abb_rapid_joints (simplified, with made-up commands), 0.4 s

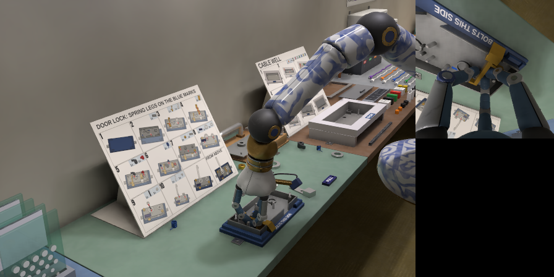R joints -48 55 0 74 -10 48 -25, 473 411 849, 13 -5 -99, 18 98 -2, 9, tips 0 -20 146, 9 5 145, -6 4 144. Torso joints 550. Base. Camera 143 1299 1426, 42 -83 -36, -90 -44 -2
MoveAbsJ [-48.0,54.8,0.0,74.5,-9.8,48.2,-25.3], v10, fine, tool0;
g_MoveTo 9.0;
Set_thumb [0.0,-19.8,146.0];
Set_index [8.6,5.0,145.4];
Set_middle [-6.3,4.4,144.1];
Set_torso [549.8];
Set_base [0.0,0.0,0.0];

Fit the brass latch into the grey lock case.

MoveAbsJ [-47.8,54.6,0.1,74.7,-9.8,48.3,-25.4], v10, fine, tool0;
g_MoveTo 14.3;
Set_thumb [0.0,-17.5,146.9];
Set_index [11.5,6.7,146.3];
Set_middle [-13.7,8.2,147.2];
